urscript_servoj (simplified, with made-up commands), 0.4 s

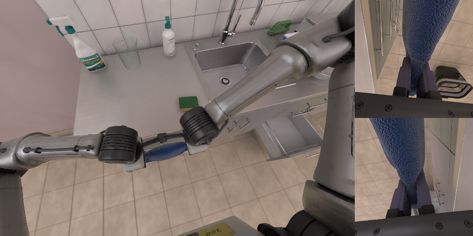R joints 120 26 -121 139 -84 60 14, 316 -94 998, 0 0 -100, 100 -1 0, 13. L joints 81 33 -82 139 87 -98 14, 316 97 996, 0 1 -100, -100 0 0, 12. Torso joints 317. Base. Head -15 64. Camera 220 -15 1446, 42 -11 -90, -26 -97 0
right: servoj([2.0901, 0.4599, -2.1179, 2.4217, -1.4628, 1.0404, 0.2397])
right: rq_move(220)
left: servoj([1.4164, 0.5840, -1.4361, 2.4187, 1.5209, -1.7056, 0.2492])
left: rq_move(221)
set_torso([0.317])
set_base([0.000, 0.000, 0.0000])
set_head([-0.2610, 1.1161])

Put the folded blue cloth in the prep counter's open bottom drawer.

right: servoj([2.0910, 0.4637, -2.1193, 2.4233, -1.4625, 1.0417, 0.2314])
right: rq_move(237)
left: servoj([1.4162, 0.5802, -1.4365, 2.4171, 1.5195, -1.7053, 0.2576])
left: rq_move(238)
set_base([0.000, -0.055, 0.0001])
